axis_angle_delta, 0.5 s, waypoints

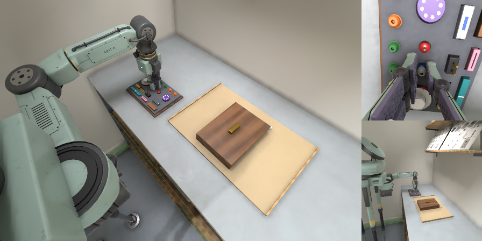R 564 369 46, 0 0 -100, -97 -23 0, 12. Base. Camera 330 -181 587, 32 48 -81, 81 -59 -3

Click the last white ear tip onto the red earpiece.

position: 0.1 -0.2 1.2; rotation: -0.03 0.03 1.00 0.3; gripper: 1.7
base: 0.0 0.0 0.0
